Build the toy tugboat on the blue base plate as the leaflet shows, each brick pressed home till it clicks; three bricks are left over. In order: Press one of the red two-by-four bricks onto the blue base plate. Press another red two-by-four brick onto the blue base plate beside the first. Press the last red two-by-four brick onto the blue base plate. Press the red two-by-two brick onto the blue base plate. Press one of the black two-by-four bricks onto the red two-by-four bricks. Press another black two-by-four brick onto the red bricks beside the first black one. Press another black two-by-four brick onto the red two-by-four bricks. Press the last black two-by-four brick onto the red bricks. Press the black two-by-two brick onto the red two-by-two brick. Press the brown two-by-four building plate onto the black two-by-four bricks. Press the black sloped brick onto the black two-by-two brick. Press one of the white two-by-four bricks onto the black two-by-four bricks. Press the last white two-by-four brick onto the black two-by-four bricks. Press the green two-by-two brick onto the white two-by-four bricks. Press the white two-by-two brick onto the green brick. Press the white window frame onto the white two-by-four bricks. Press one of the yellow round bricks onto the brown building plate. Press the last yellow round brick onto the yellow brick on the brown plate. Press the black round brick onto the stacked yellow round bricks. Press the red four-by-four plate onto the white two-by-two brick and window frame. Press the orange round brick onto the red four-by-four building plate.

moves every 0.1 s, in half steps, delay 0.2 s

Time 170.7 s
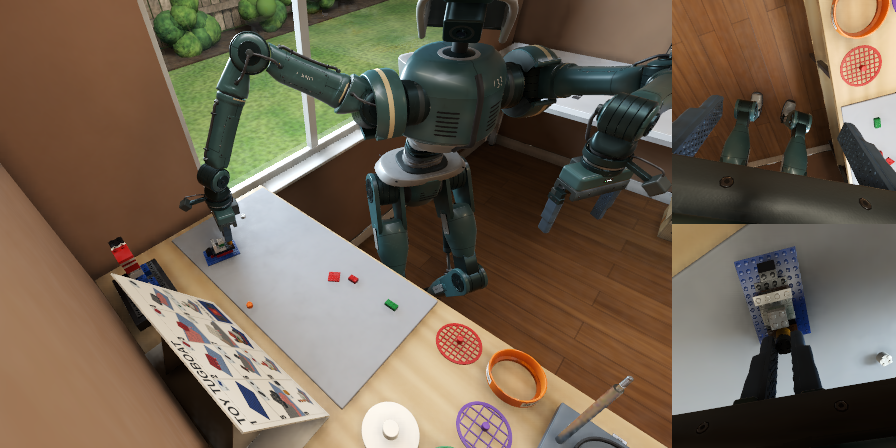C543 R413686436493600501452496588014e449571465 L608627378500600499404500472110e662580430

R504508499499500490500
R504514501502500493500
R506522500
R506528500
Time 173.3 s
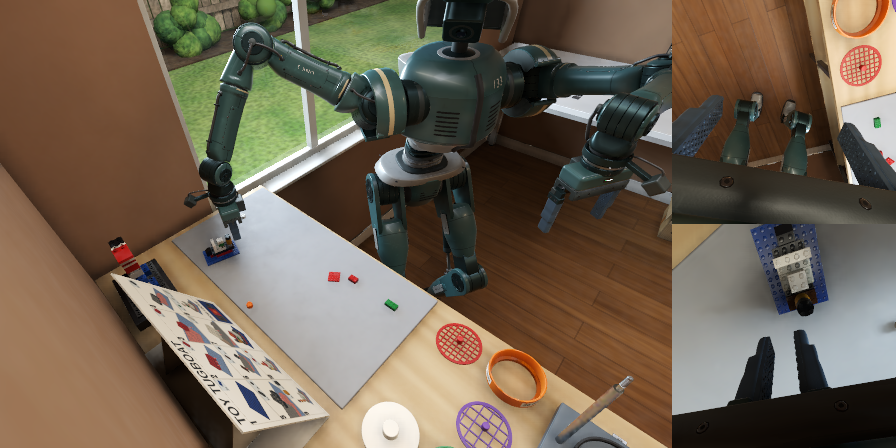C543 R421682433500600499458500591020e450569471 L608626378501600499404500472110e662580430

R598504464500520500500
R616508456500526500500
R620514454500528500500
R618518455500528500500
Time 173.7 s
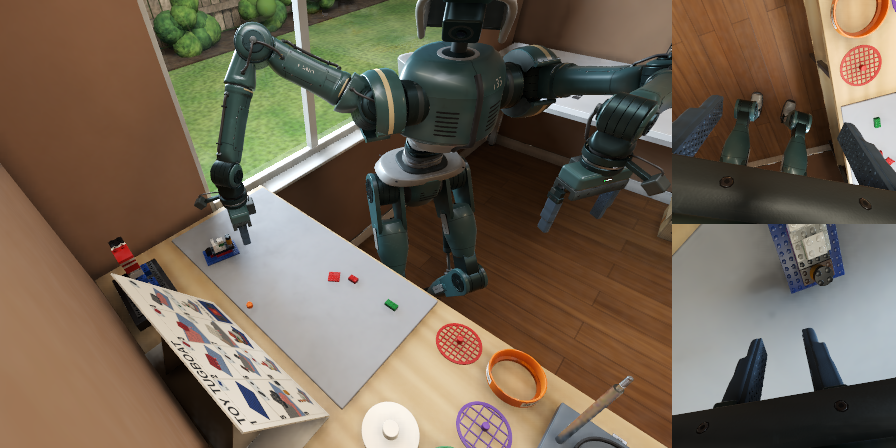C543 R432682429500600499465500594040e451568471 L608626378501600499404500472110e662580430

R618520457500528500500e505502425
R618522457499528498500
R616524456499528498500
R614526456500528500500
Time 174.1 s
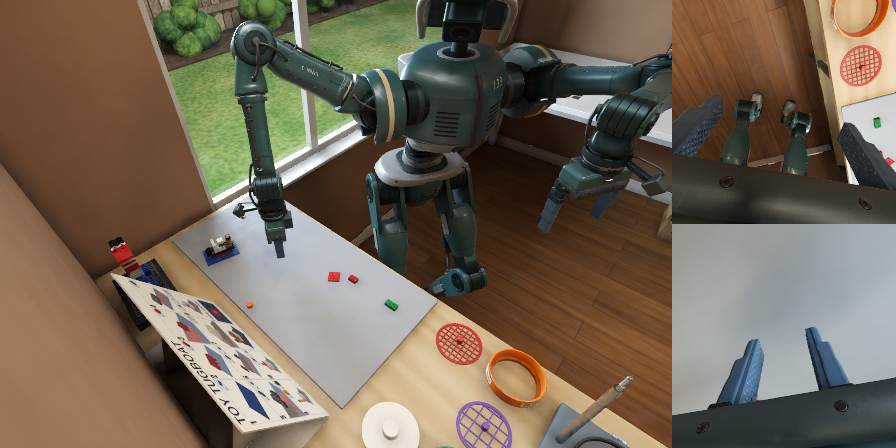C543 R457685419499600500483500599041e453564454 L608626378501600499404500472110e662580430

R610528457500528500500
R589526464500524500500
R565522474499516498500
R534512487497508499500
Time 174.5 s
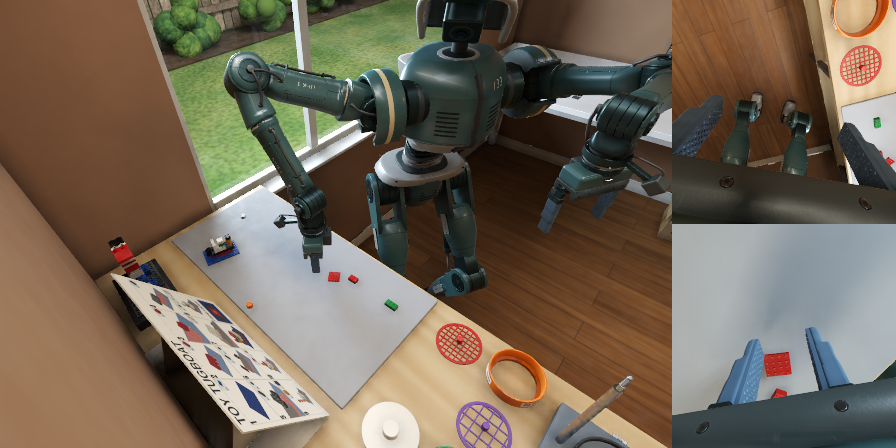C543 R482691410500600500503500600041e448579444 L608626378501600499404500472110e662580430

hold
hold
hold
hold
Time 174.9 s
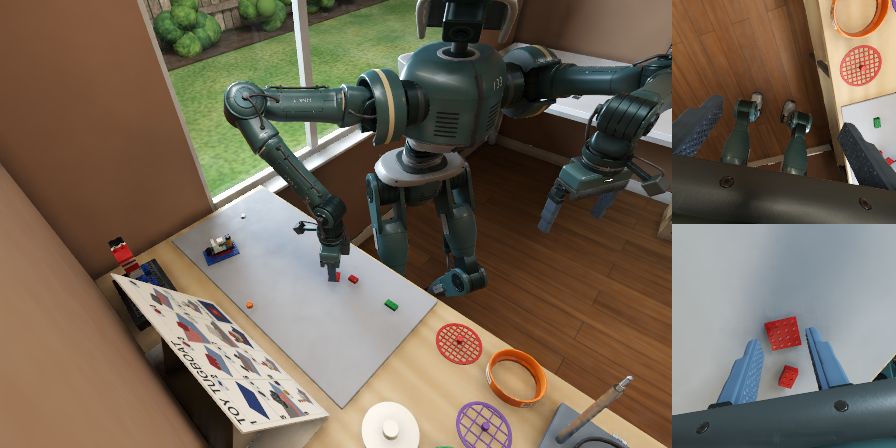C543 R491694406500600499510501599041e445589441 L608626378501600499404500472110e662580430

R500516500
R499530498
R500528500
R500516500
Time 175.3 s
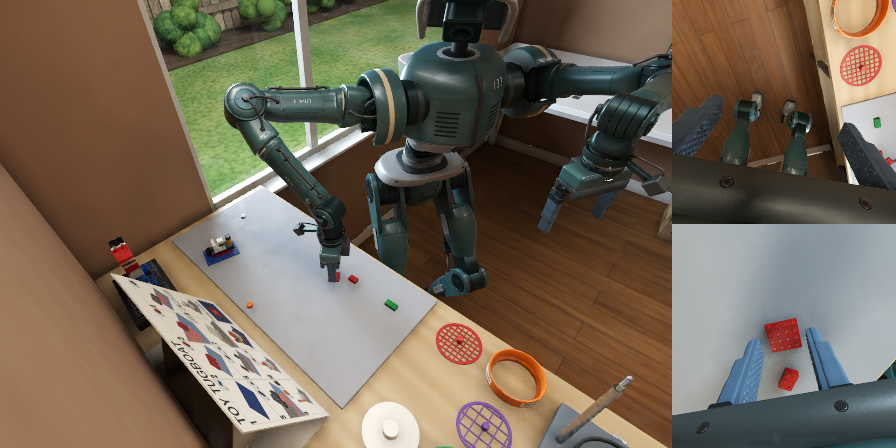C543 R491696406500600499510500599041e445590441 L608626378500600499404500472110e662580430

hold
R500502500502500499460
hold
hold
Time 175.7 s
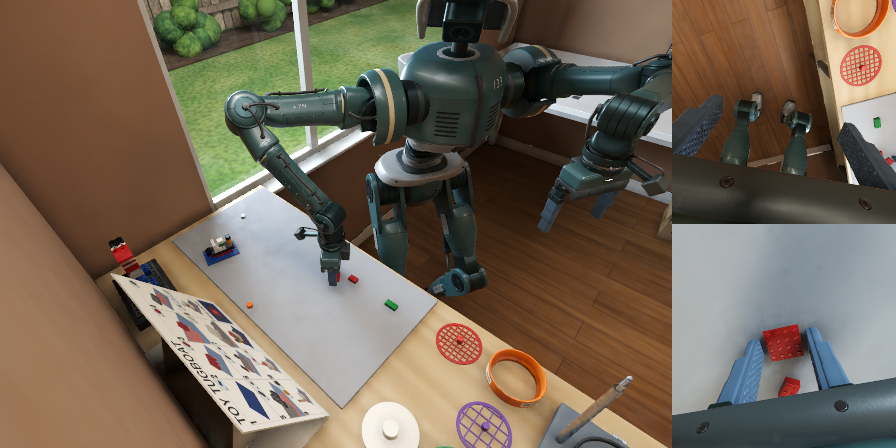C543 R490699406500600500510500599038e445594440 L608626378500600499404500472110e662580430

hold
R499500504
R501482504
R497464503
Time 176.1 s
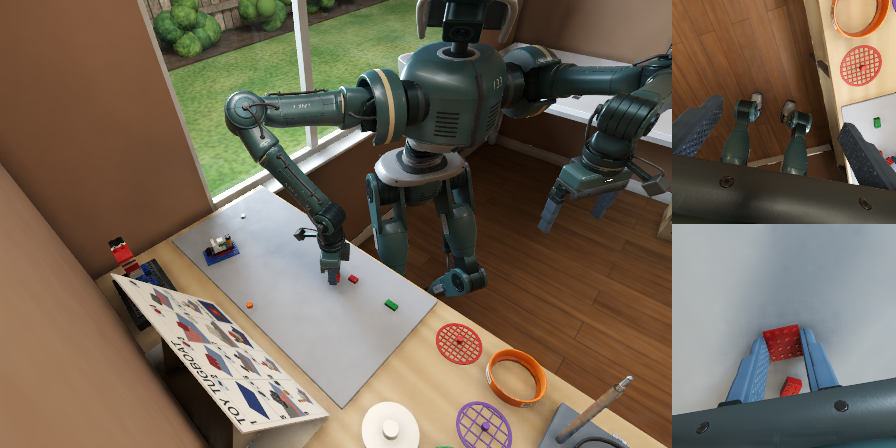C543 R490699406500600500510500599031e445594440 L608626378500600499404500472110e662580430

R471460507500494500500
R442468515500488500500
R415472524501482497500
R400474529503478497500
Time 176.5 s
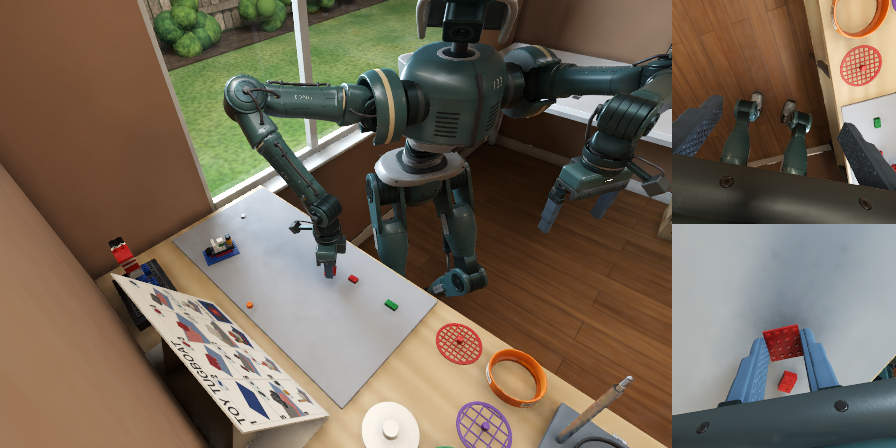C543 R486692408500600500507500600031e446587442 L608626378500600499404500472110e662580430

R392474531503478497500
R390476532504478499500e511458547
R390478532502476499500e500480557
R391480534504476499500
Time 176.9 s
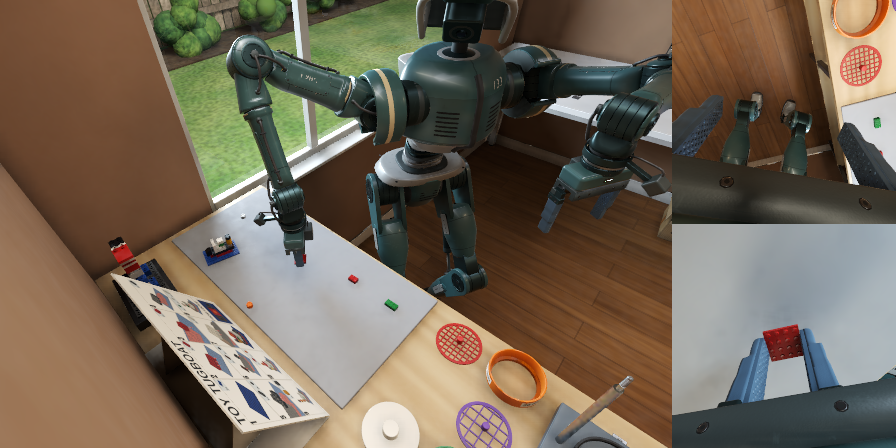C543 R465687414502600502493498600031e451569448 L608626378500600499404500472110e662580430

R389482534503476497500
R389484534504476499500
R389488532504476499500
R389492532504476499500
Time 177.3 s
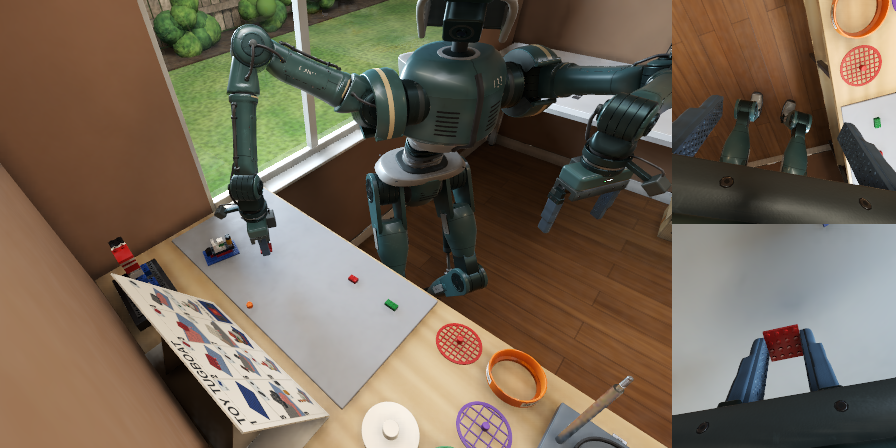C543 R441682421503600504476497597031e451567461 L608627378500600499404500472110e662580430

R390498532504476499500
R391502534504476499500
R412510527504480499500
R435516519503484501500
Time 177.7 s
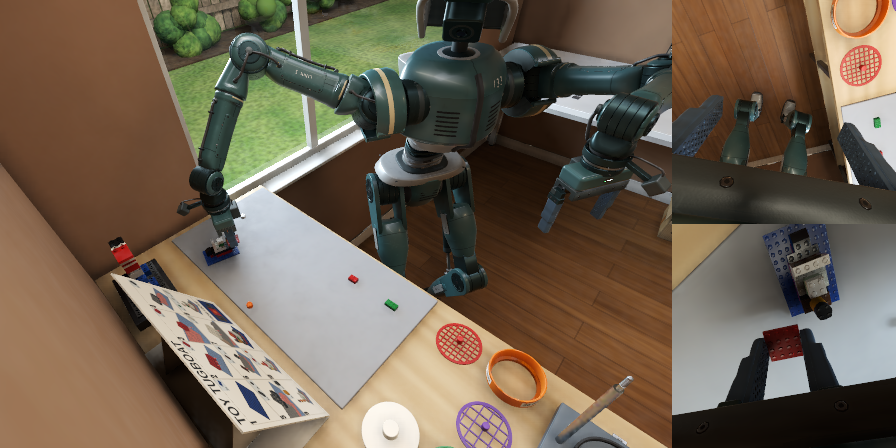C543 R418681428503600507460495592031e448573467 L608626378500600499404500472110e662580430

R465512509
hold
hold
R500500500
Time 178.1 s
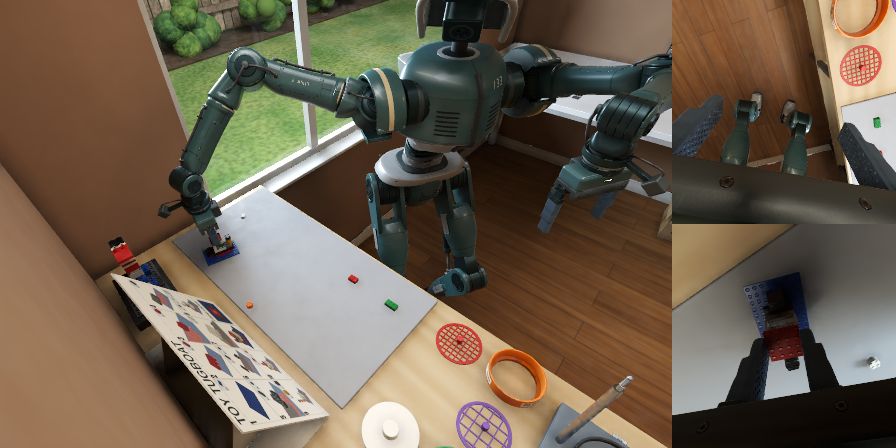C543 R406684432503600509452493588031e445580467 L608626378500600499404500472110e662580430

hold
hold
hold
R502506499500498500500
R500510500
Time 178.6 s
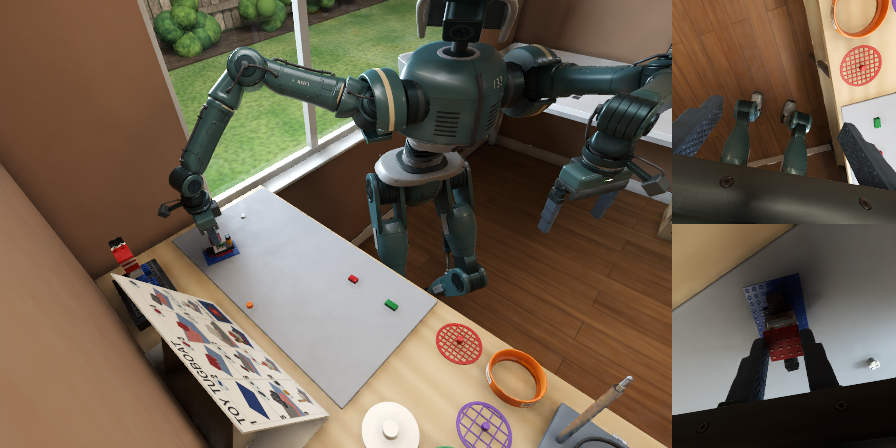C543 R406683432502600509452493588031e445580467 L608626378501600499404500472110e662580430

R501512502
R501510502
R505506503
R508504504
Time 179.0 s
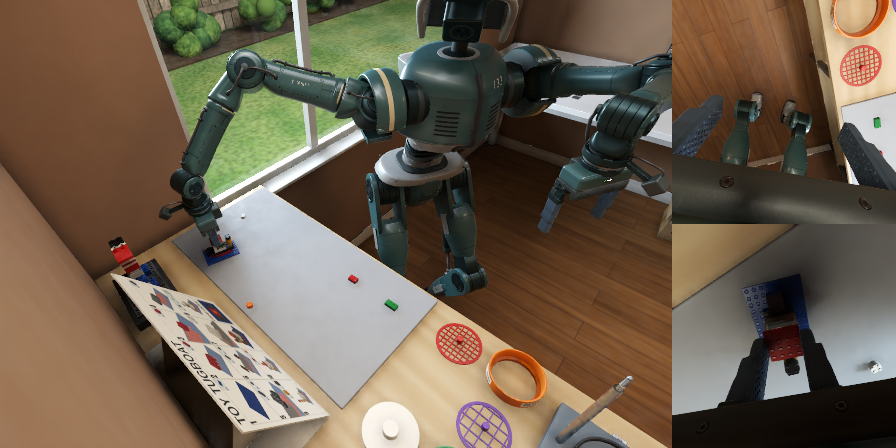C543 R406685432502600509451493587031e445581466 L608626378501600499404500472110e662580430

R504504505
R500504506
R500506506496500501500
R500506506492500502500
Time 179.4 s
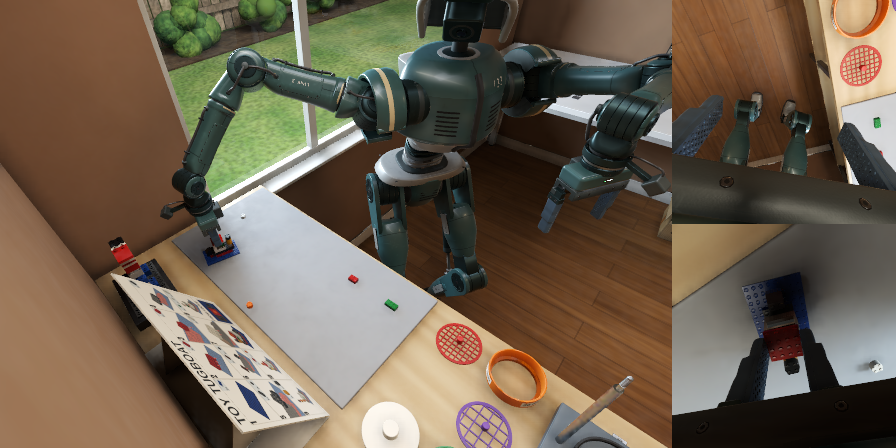C543 R406685432502600508452494587031e445580467 L608627378500600499404500472110e662580430

R501504502489500504500
R500504500488500502510
R500504500492498502506
hold
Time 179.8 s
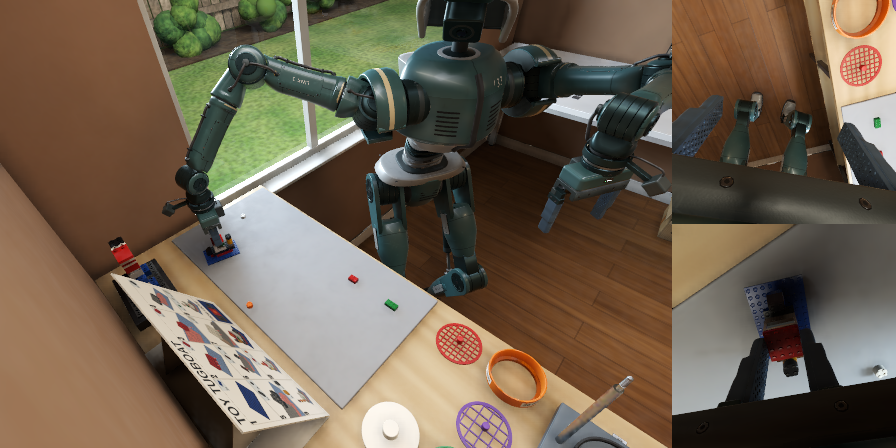C543 R406686433500600502452498588031e445579470 L608627378500600499404500472110e662580430

R500500500500500500500
R500498500
R500490500
R500482500
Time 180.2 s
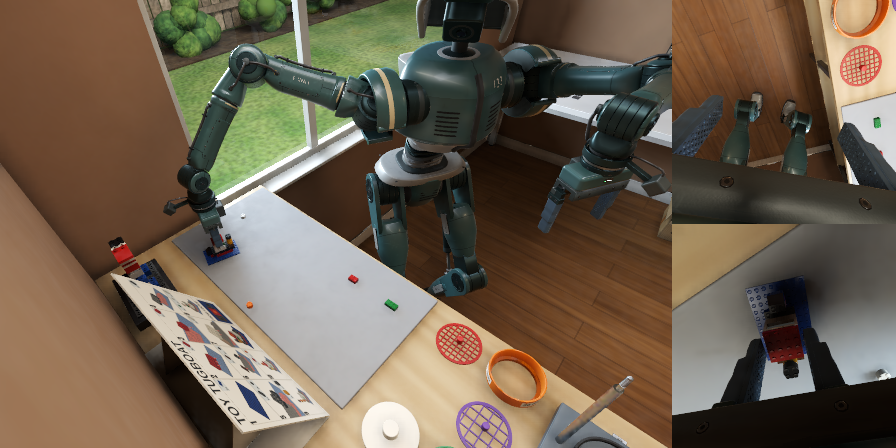C543 R406686433500600500451500587037e445579471 L608626378500600499404500472110e662580430

R500486500
R500494500
hold
hold
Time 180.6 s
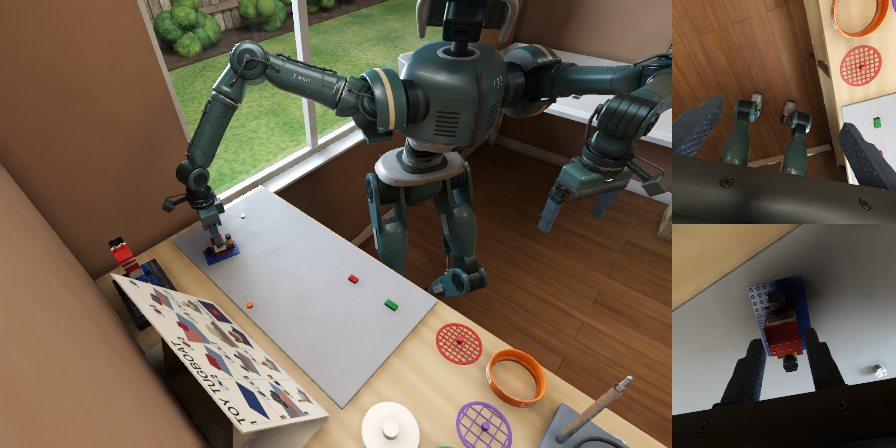C543 R406684433500600500451500587037e446578472 L608626378500600499404500472110e662580430

R500500500500500500479
hold
hold
hold
hold
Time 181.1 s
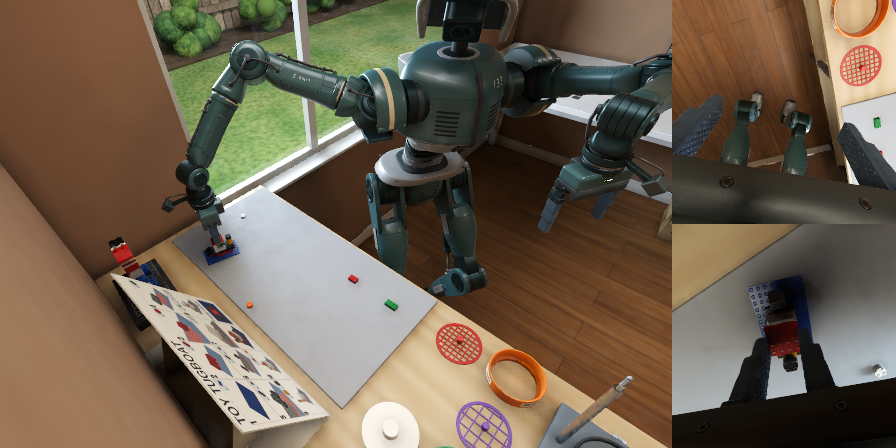C543 R406683433500600500452500587023e446578472 L608626378501600499404500472110e662580430

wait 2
R500508500
R502518499
R504530499499500498500
R506540498
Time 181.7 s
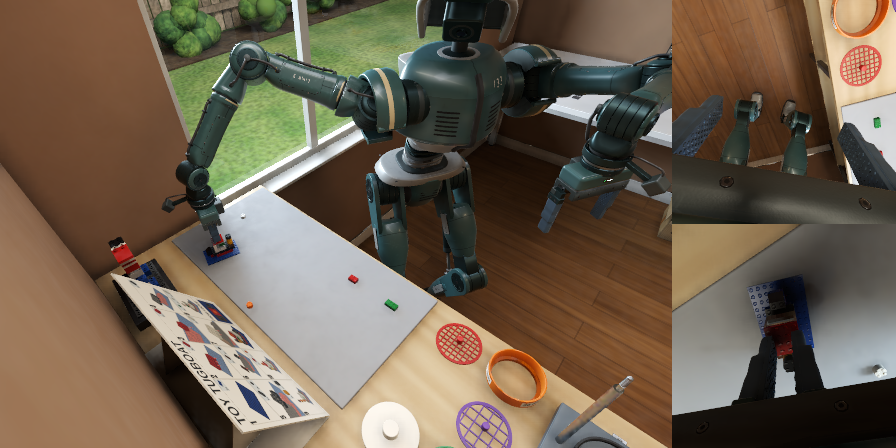C543 R406684433500600500451500587016e446578472 L608626378500600499404500472110e662580430

R506542498501498497500
hold
hold
hold
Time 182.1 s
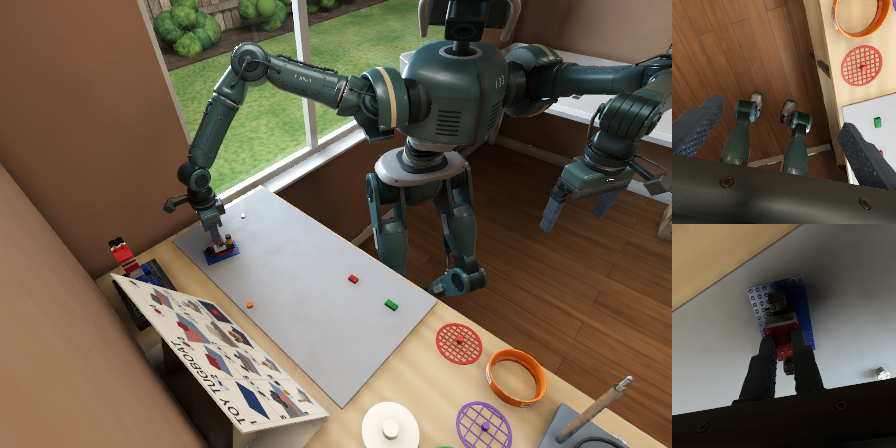C543 R406685433499600499452501588016e445579472 L609627378500600499404500472110e662580430

R504520499501500497500
R500502500500500500500
R500494500500500500500
R503486495
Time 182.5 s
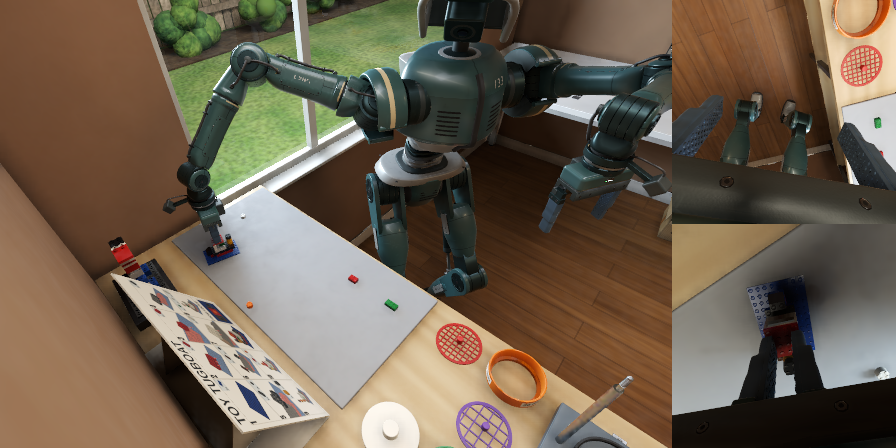C543 R406685433499600499452501587016e445579472 L609627378500600499404500472110e662580430

R520482470501490497500
R536486442501478497510
R552500414500466500500
R561512398500458500500
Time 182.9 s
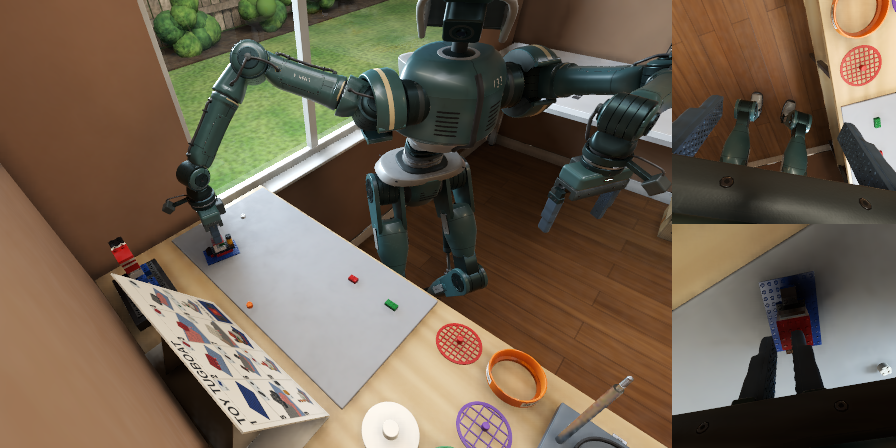C543 R409682428500600499447501585016e446578472 L608626378501600499404500472110e662580430

R567522390500454500500
R566530392500456500500
R564536395500456500500
R563538397500458500500
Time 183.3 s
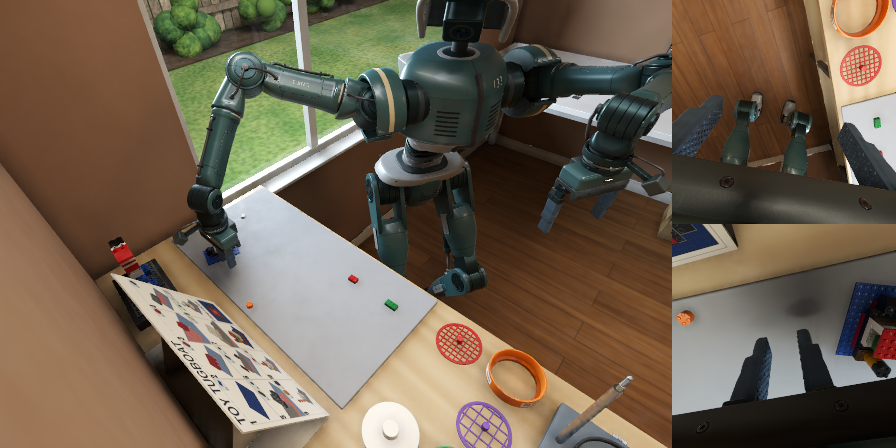C543 R422685407500600500424500565026e444581462 L608626378501600499404500472110e662580430

R552536415500464500500
R536530438500472500500
R520516466
hold
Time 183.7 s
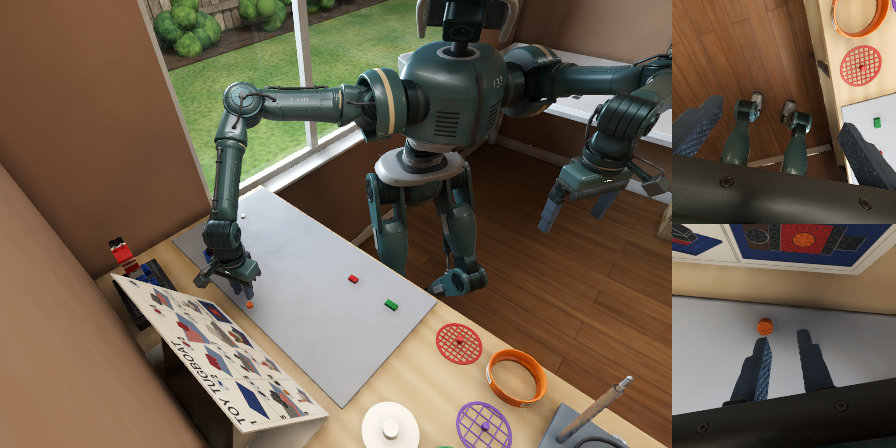C543 R434692387500600500409500541026e443593449 L608626378501600499404500472110e662580430

R500500500498500501500
hold
hold
hold
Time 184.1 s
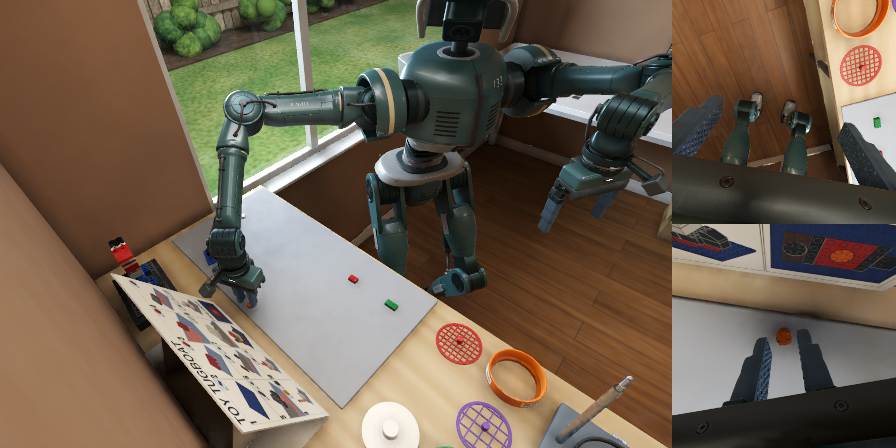C543 R436694384500600500407500537026e443597446 L608626378501600499404500472110e662580430

R500510500
R501522502
R501522502
R500512500500500500474
hold
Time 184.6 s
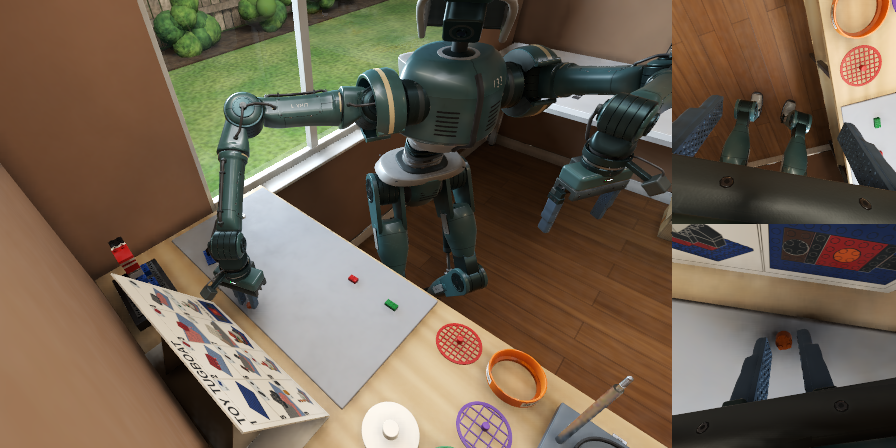C543 R436697385500600500407500537026e443598445 L608626378501600499404500472110e662580430

R500502500
hold
R500498500
R500482500
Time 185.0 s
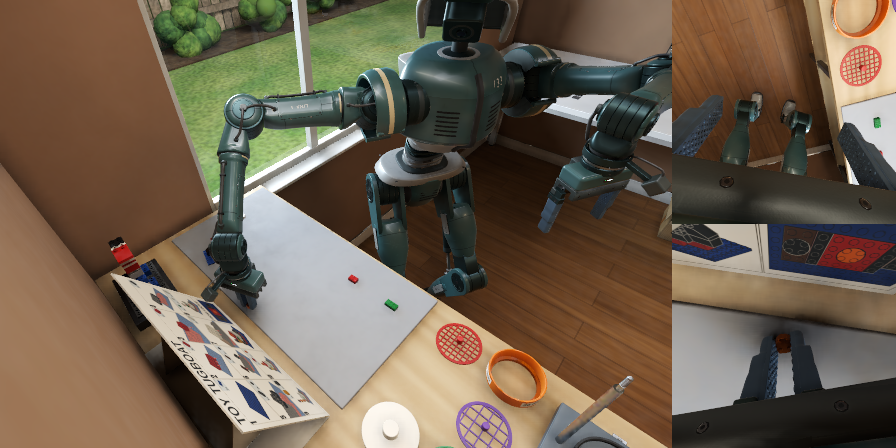C543 R436697384500600500407500537014e443598445 L608626378500600499404500472110e662580430

R497464503500502500500
R483458526501512502500
R468462555499524503500
R451464581499534503500
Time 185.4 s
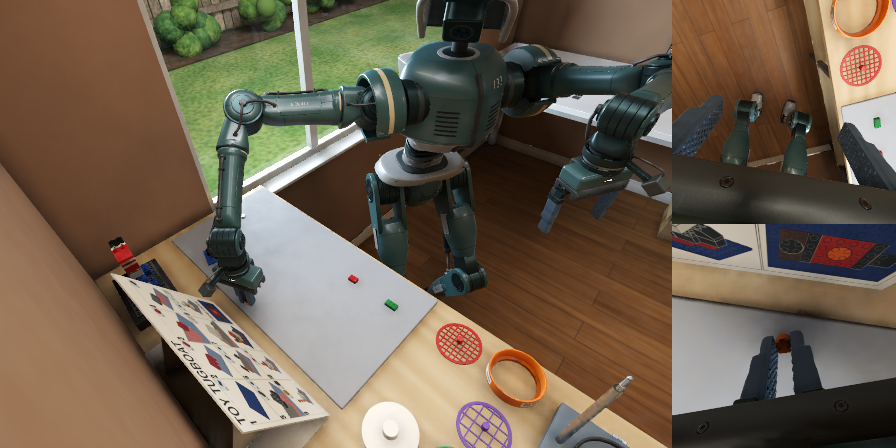C543 R435693385500600500408500538014e443596446 L608626378501600499404500472110e662580430

R441462597499542504500
R438464605500544506500
R435468610500544506500
R433476610500544506500
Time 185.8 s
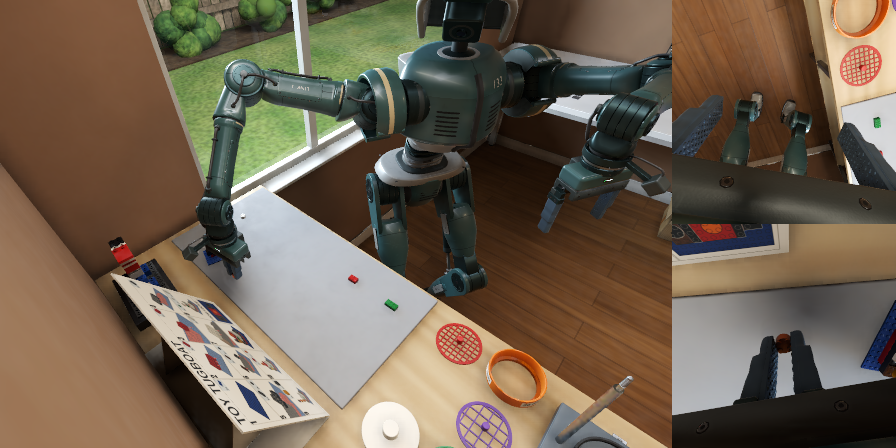C543 R425685403496600499421498561014e444584457 L608626378501600499404500472110e662580430

R436484607500544506500
R447498589500536506500
R461508566502526506500
R478508535501514504500
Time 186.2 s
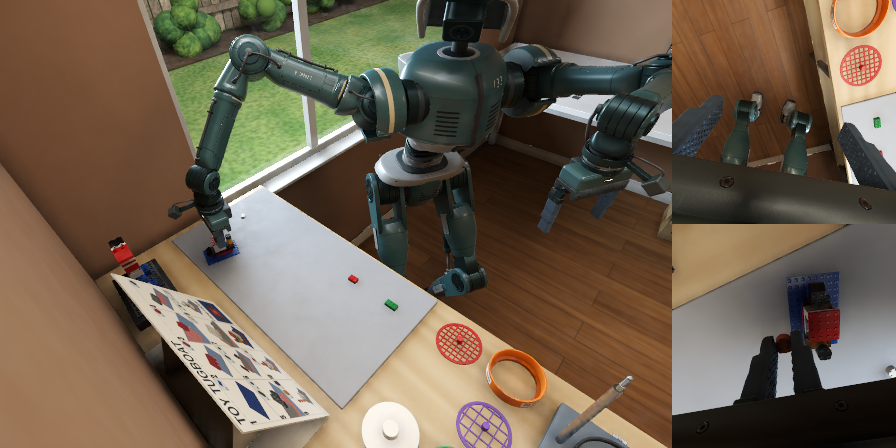C543 R411680426492600501445495583014e447574468 L608626378500600499404500472110e662580430

hold
hold
hold
hold
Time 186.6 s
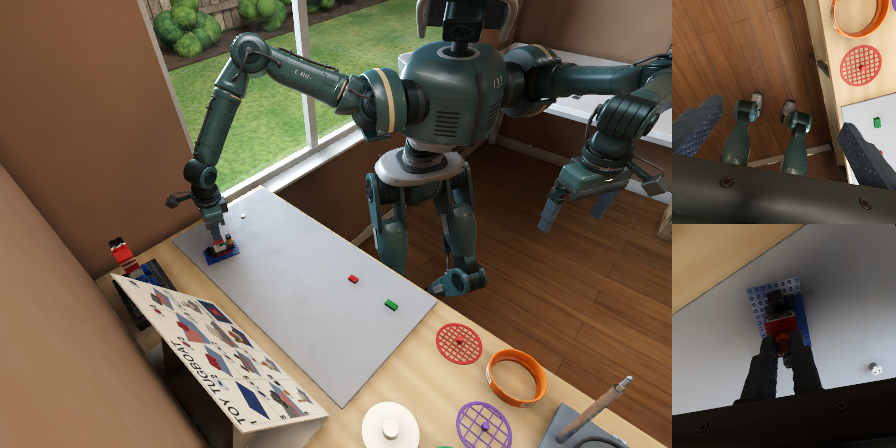C543 R407682433490599502453494588014e448573471 L608626378500600499404500472110e662580430

R500500500
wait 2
R500506500
R499510498
R499512498
R498510501
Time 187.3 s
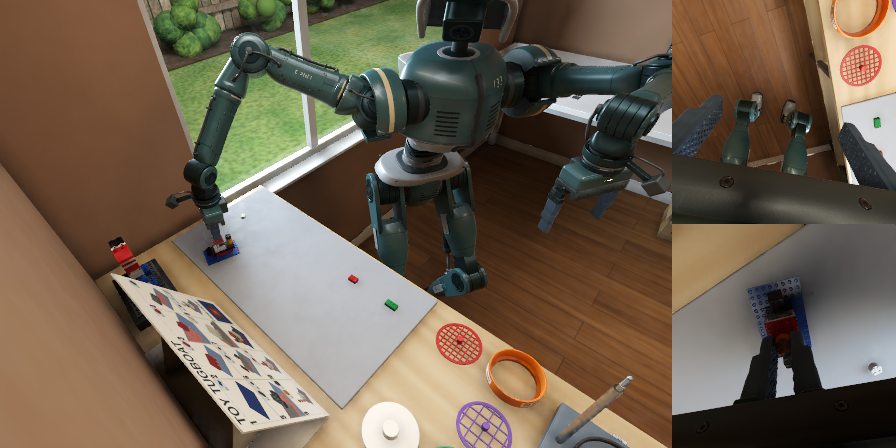C543 R407682433490599502452494588014e448574471 L608626378501600499404500472110e662580430

R496506499
R495502497
R496502499
R494502502
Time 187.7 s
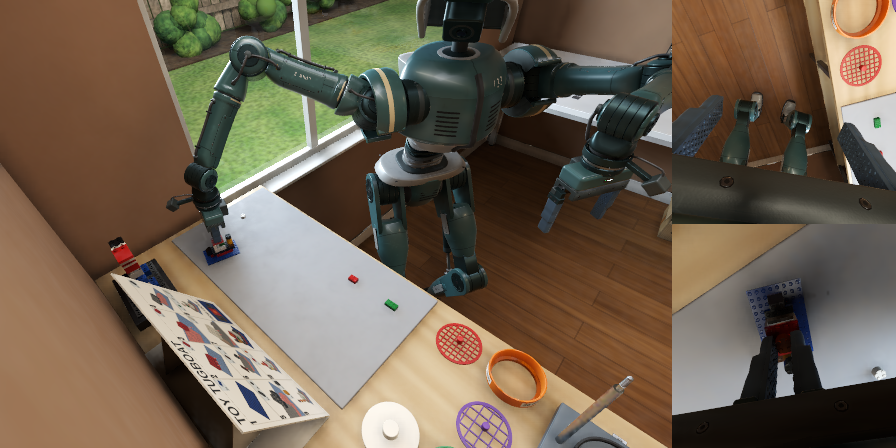C543 R407684432490599502452494588014e447575470 L608626378500600499404500472110e662580430

R495502504498498494500
R497502503497498491500
R499504503498500488500
R500506500498500488500
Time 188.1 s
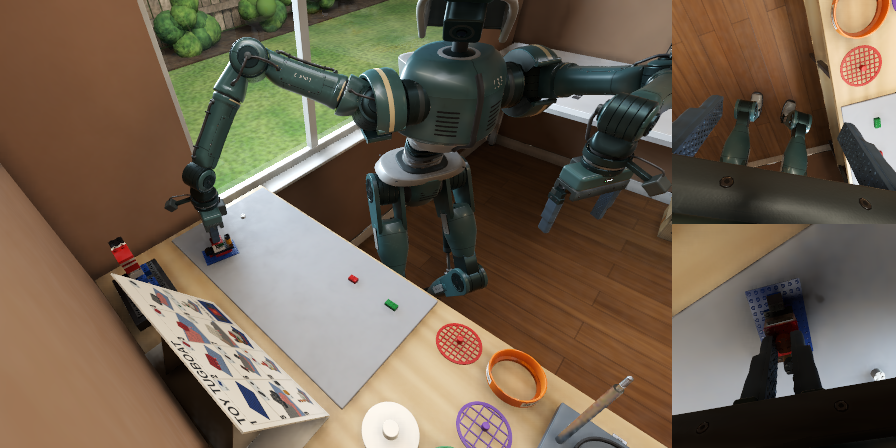C543 R406684432492600501452495588014e447576470 L608627378500600499404500472110e662580430

R502510499498500492500
R504514501499500496500
R504522501
R506528500
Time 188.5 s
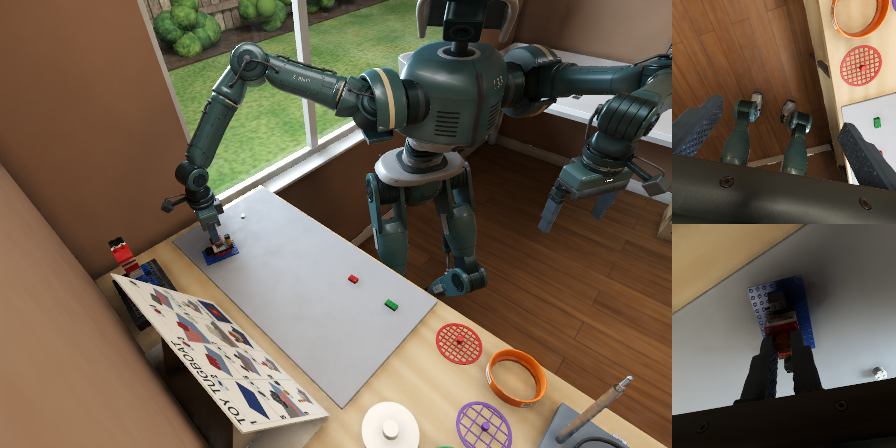C543 R406684433499600499452500588014e446579473 L608626378500600499404500472110e662580430

hold
hold
R506526500
hold
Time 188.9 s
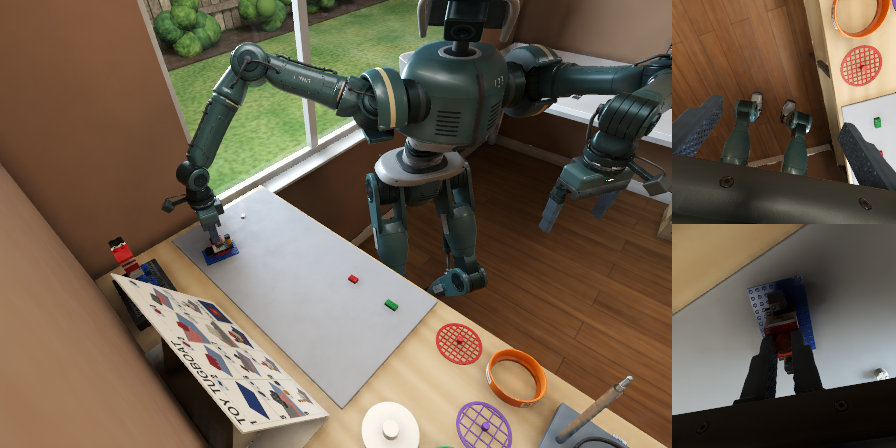C543 R406684433499600499452501588015e445580472 L609627378500600499404500472110e662580430

R506522500
R504512501
R500502500500500500510
R500500500500500500506
hold
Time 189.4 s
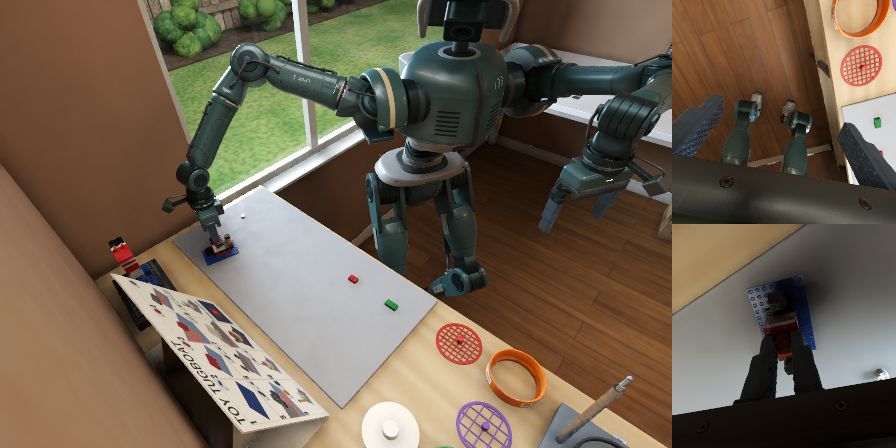C543 R406685433499600499452501588015e446579473 L608627378500600499404500472110e662580430

hold
R500498500
R500484500
R500466500501498497500
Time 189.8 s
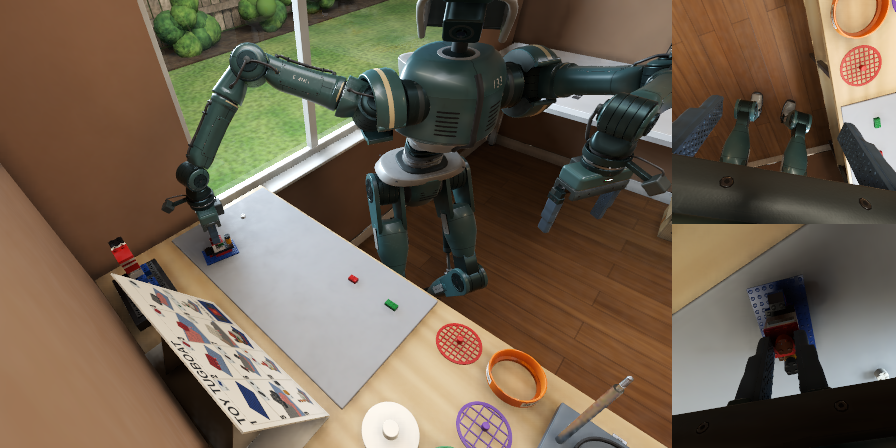C543 R406685433499600499452501588021e446579473 L608626378501600499404500472110e662580430

R503440501
R507418502502498499530
R526404508500500500500
R545402517500500500534
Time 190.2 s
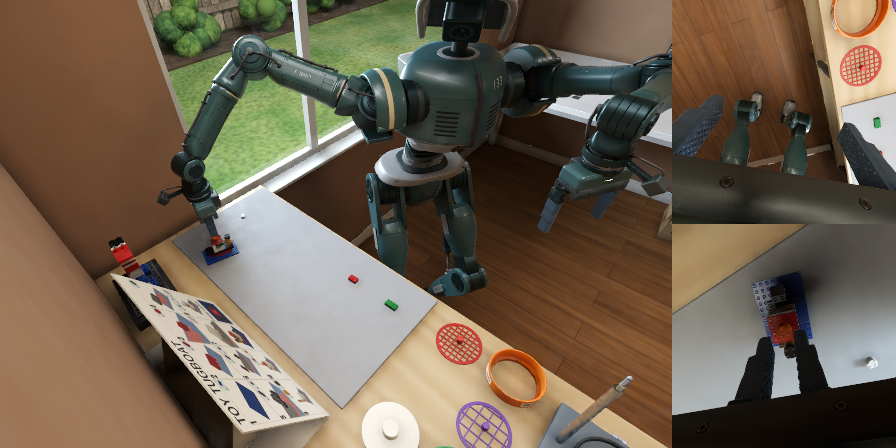C543 R406675433500600499451501587021e447576475 L608626378501600499404500472110e662580430

R567412524
R580432526499500498500e557450557
R569462517500496494500e526516580
R540486508e490592598
